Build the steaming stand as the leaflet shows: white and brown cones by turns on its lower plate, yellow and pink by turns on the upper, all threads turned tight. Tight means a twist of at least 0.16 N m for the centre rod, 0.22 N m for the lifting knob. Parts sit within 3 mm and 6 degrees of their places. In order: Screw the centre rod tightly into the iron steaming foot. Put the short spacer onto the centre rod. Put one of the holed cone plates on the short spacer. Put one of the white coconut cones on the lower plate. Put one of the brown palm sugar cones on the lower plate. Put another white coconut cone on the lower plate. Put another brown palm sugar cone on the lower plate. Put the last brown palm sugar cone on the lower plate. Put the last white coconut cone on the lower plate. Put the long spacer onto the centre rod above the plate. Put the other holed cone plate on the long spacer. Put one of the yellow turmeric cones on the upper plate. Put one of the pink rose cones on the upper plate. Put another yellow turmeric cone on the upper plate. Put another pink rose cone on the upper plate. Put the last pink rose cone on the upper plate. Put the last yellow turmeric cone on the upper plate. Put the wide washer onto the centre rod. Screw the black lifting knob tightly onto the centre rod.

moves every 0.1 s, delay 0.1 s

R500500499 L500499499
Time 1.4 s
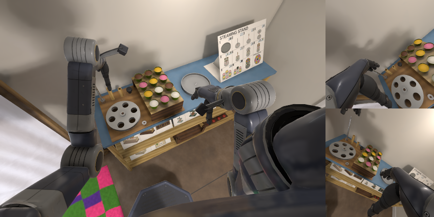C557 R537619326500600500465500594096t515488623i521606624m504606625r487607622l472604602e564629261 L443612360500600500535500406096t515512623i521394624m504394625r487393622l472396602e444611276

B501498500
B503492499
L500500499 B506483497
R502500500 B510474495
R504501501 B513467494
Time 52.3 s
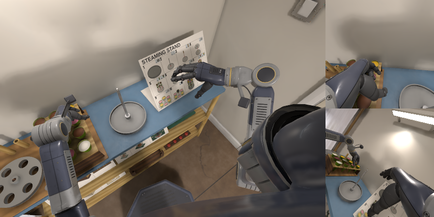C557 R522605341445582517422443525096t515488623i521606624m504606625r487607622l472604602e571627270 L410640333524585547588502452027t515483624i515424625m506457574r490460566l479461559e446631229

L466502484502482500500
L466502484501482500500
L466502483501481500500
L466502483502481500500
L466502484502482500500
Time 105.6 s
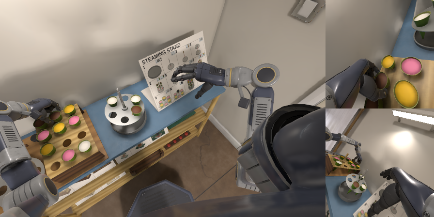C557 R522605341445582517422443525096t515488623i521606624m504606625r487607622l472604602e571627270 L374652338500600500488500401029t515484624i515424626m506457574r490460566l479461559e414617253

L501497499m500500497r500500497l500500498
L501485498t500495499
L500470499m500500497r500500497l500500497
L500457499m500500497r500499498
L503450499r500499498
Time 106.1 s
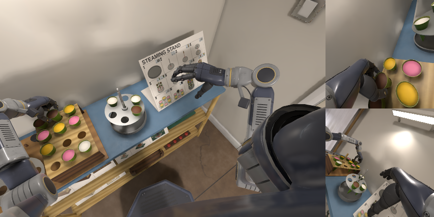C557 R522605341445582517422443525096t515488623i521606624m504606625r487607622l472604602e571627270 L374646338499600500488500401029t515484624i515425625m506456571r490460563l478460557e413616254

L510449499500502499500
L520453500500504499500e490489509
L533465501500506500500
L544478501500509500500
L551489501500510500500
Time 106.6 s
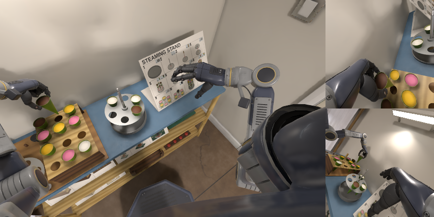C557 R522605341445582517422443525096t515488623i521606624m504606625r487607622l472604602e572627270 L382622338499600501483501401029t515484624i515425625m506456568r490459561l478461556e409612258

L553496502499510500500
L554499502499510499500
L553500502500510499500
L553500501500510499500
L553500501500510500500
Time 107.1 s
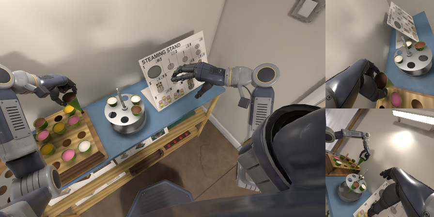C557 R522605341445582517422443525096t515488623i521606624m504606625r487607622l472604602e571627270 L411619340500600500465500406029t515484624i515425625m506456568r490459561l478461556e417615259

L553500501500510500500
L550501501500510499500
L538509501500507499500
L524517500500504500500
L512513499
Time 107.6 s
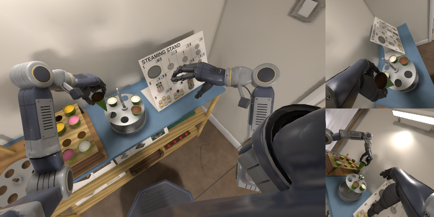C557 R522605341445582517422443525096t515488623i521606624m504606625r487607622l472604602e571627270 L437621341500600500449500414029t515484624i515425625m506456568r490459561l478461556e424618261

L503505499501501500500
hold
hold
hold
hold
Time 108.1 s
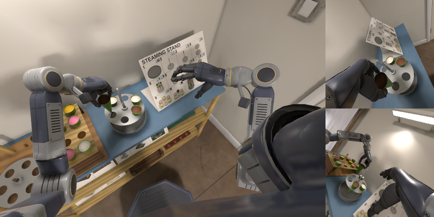C557 R522605341445582517422443525096t515488623i521606624m504606625r487607622l472604602e571627270 L440625341499600501447500415029t515484624i515425625m506456568r490459561l478461556e425619259

hold
hold
L499500498
hold
hold
hold
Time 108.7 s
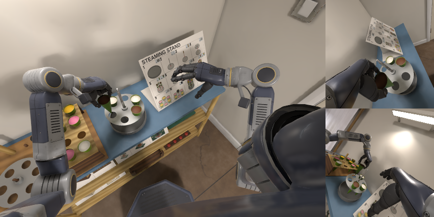C557 R522605341445582517422443525096t515488623i521606624m504606625r487607622l472604602e571627270 L440625341499600500447500415029t515484624i515425625m506456568r490459561l478461556e425620259

L500513498
L500528498
L500537498
L500538498
L500534498
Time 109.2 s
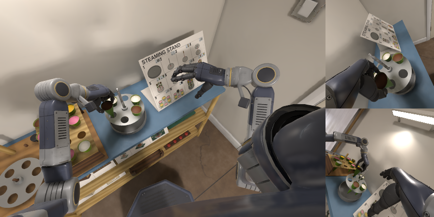C557 R522605341445582517422443525096t515488623i521606624m504606625r487607622l472604602e571627270 L440637341500600500447500415029t515484624i515425625m506456568r490459561l478461556e428623254

L500526499
L500517499
L500511499
L500505498
hold
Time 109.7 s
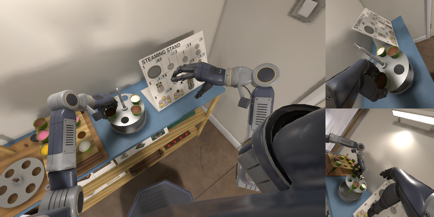C557 R522605341445582517422443525096t515488623i521606624m504606625r487607622l472604602e571627270 L440649340499600500447500415028t515484624i515425625m506456568r490459561l478461556e431626249

hold
L499500500t500497500i501504500
L499501500t500499500i500501500
Lt500501500i500499500
Lt500502500i500498500
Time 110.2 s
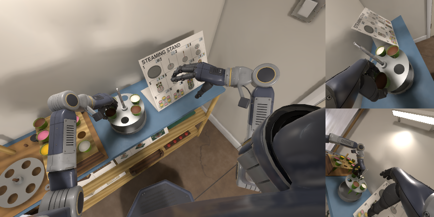C557 R522605341445582517422443525096t515488623i521606624m504606625r487607622l472604602e571627270 L440649341499600501447500415029t515485624i515424625m506456568r490459561l478461556e431626249

Lt500503500i500497500
L500497499t500504500i500496500
L499482498t500508500i500491500m500500503r500500502l500500502
L495468498500499499500t500506500m500500504
L478473496499496498500m500500504r500500502
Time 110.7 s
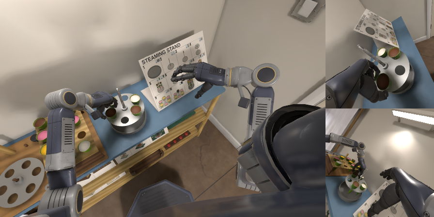C557 R522605341445582517422443525096t515488623i521606624m504606625r487607622l472604602e571627270 L440644340500600501447500415040t515491624i515416626m506457570r490459562l478461557e430625249

L460486493499493497500m500500503r500500502l501500502
L451495492499492497500r500500502
L448499492499491496500
L448500492499491496500r500501501l500500501
L449500491498491497500
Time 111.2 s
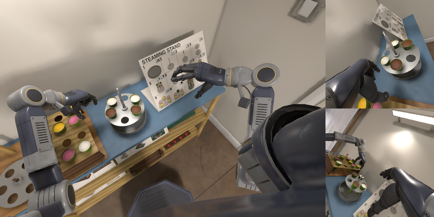C557 R522605341445582517422443525096t515488623i521606624m504606625r487607622l472604602e571627270 L417639337506600499460502408044t515494624i515413625m506457574r490459565l479461559e425623251

L449500492498491497500
L449501492499491497500
L449500492499491497500
L448500491499490497500
L449500491499490497500
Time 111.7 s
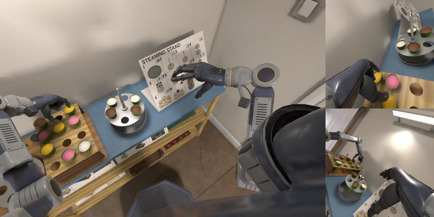C557 R522605341445582517422443525096t515488623i521606624m504606625r487607622l472604602e571627270 L389639333513599498476501403044t515494624i515413625m506457574r490460566l478461560e416619252

L449500492499491497500
L449500492499491497500
L452502492499491497500
L465513494499493498500
L480521495500496499500
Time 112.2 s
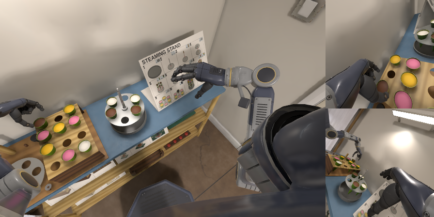C557 R522605341445582517422443525096t515488623i521606624m504606625r487607622l472604602e572627270 L362641329520598499493500400044t515494624i515413625m506457574r490460566l478461560e404610255

L492516497500498500500
L498506499
hold
hold
hold
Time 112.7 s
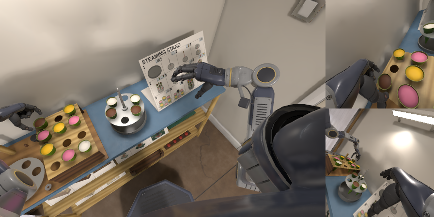C557 R522605341445582517422443525096t515488623i521606624m504606625r487607622l472604602e571627270 L359647328521598499496500400044t515494624i515413625m506457574r490460566l478461560e402608255

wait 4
L502499499
hold
hold
hold
L501505499t500494500i500505500
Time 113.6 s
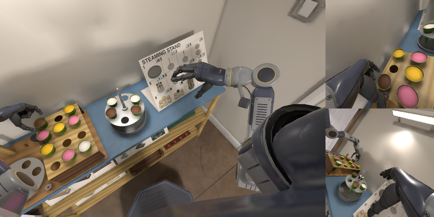C557 R522605341445582517422443525096t515488623i521606624m504606625r487607622l472604602e572627270 L359647328521598499496500400044t515494624i515413625m506457574r490460566l478461560e403609255

L502511499
L503512499t500495500i500505500
L503509499501499500500t500496500i500505500
L502506499t500496500i500505500
L501502499500500500500i500505500
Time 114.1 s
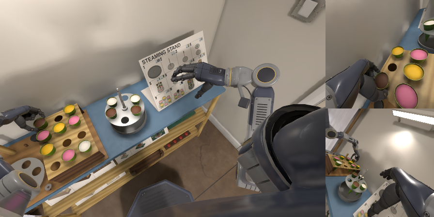C557 R522605341445582517422443525096t515488623i521606624m504606625r487607622l472604602e572627270 L360652328521598500497500400033t515487624i515421625m506457574r490460566l478461560e404610254

Lt500496500i500505500
Li501500500
Lt500500501i500501500
L501499499t501497500i501505499m500500499r500499499l500500499
Lm500500497r500500498l500500497
L501497499t500496499i500506499r500500497
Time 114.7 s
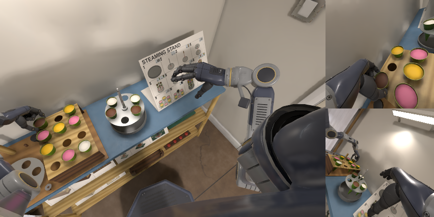C557 R522605341445582517422443525096t515488623i521606624m504606625r487607622l472604602e571627270 L360652328521598499497500400029t515484625i515423625m506457574r490460566l478461559e404610254

L501485499m500500497r500500497l501500497e495497498
L500470499i500504500m500500497l501499498
L500457499t501495500r500499498
L504451500
L514453505
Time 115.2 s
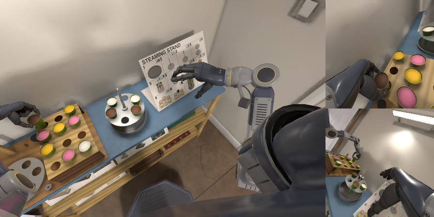C557 R522605341445582517422443525096t515488623i521606624m504606625r487607622l472604602e572627270 L360641328521598499497500400029t515484624i515424625m506457569r490460562l479460555e402609254

L525460510500501499500
L537473515
L545485518500501500500
L548493519500502500500
L548494520
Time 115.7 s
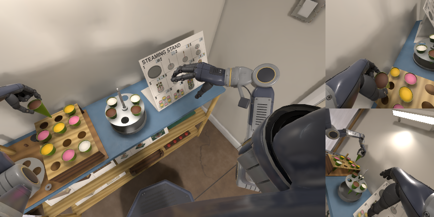C557 R522605341445582517422443525096t515488623i521606624m504606625r487607622l472604602e571627270 L375623335521598499496500400029t515484624i515424625m506457569r490459561l479460555e405609258

L548494520500501500500
L548493519500502500500
L548493519500502499500t499496500
L548493519500501499500
L548493519
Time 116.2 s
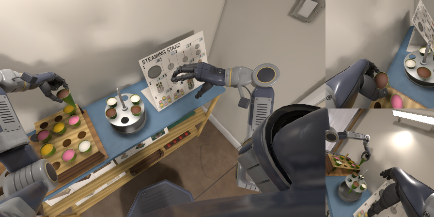C557 R522605341445582517422443525096t515488623i521606624m504606625r487607622l472604602e571627270 L401620346521598498492500400029t515484625i515424625m506457569r490459561l479460555e414612263

L548494519500501500500
L547493519501502500500
L547493520501502500500
L547493519
L547494519500501500500
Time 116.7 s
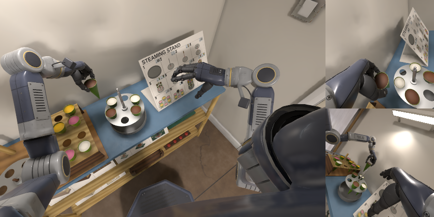C557 R522605341445582517422443525096t515488623i521606624m504606625r487607622l472604602e571627270 L427617357521598498490500401029t514484625i515424625m506457569r490459561l479460555e422611270

L545500518
L540507516501501499500
L526517510
L512524504
L504518500500500500500
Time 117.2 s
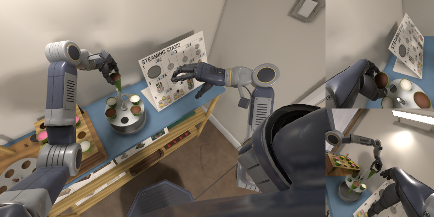C557 R522605341445582517422443525096t515488623i521606624m504606625r487607622l472604602e571627270 L449620367521598498488500401029t514484625i515424625m506457569r490459561l479460555e429609275

L501507498
hold
hold
L499499499
hold
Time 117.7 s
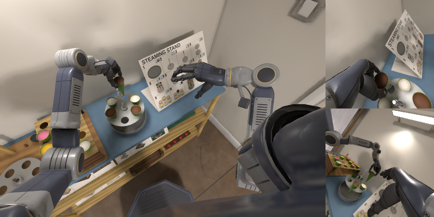C557 R522605341445582517422443525096t515488623i521606624m504606625r487607622l472604602e571627270 L450625367521598498488500401029t514484625i515424625m506457569r490459561l479460555e431611274

L499502499
L499516499499500499500t501496499
L499533499
L499544499499500499500
L499545499
